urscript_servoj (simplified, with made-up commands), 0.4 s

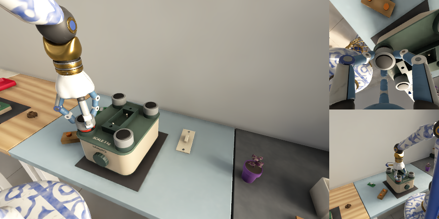R joints -64 0 -42 127 0 53 75, 355 120 181, 0 0 -100, 61 -79 0, 46, tips 0 -31 145, 27 15 146, -26 15 146. Torso joints 541. Base. Camera 133 -267 495, 72 39 -57, 51 -86 5
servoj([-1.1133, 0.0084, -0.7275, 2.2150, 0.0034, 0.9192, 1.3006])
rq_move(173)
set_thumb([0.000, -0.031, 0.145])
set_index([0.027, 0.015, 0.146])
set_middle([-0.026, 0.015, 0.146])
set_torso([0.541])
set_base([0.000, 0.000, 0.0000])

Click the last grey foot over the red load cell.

servoj([-1.1046, 0.0352, -0.7273, 2.2353, 0.0273, 0.8772, 1.2775])
rq_move(199)
set_thumb([0.000, -0.010, 0.137])
set_index([-0.002, -0.001, 0.130])
set_middle([0.002, -0.001, 0.130])
